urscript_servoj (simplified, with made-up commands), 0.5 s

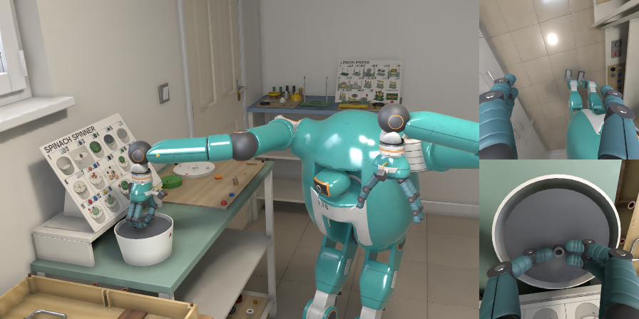R joints 120 13 111 68 83 85 112, 594 -428 99, 7 -3 -100, 97 23 6, 16, tips 0 -17 130, 12 16 131, -12 16 131. L joints 110 87 -57 117 -64 105 -28, 390 260 234, 0 0 -100, 0 -100 0, 126, tips 0 75 145, 12 -74 147, -12 -74 147. Torso joints 433. Base. Camera 1492 643 775, -75 -57 -33, -59 80 -5
right: servoj([2.1023, 0.2304, 1.9447, 1.1921, 1.4431, 1.4911, 1.9471])
right: rq_move(223)
right: set_thumb([0.000, -0.017, 0.130])
right: set_index([0.012, 0.016, 0.131])
right: set_middle([-0.012, 0.016, 0.131])
left: servoj([1.9125, 1.5115, -1.0003, 2.0485, -1.1164, 1.8343, -0.4956])
left: rq_move(0)
left: set_thumb([0.000, 0.075, 0.145])
left: set_index([0.012, -0.074, 0.147])
left: set_middle([-0.012, -0.074, 0.147])
set_torso([0.433])
set_base([0.000, 0.000, 0.0000])

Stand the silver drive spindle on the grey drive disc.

right: servoj([2.1441, 0.2044, 1.9249, 1.3116, 1.4217, 1.5132, 1.8633])
right: rq_move(227)
right: set_thumb([0.000, -0.016, 0.129])
right: set_index([0.012, 0.014, 0.130])
right: set_middle([-0.012, 0.015, 0.130])
set_base([0.000, 0.000, -0.0002])
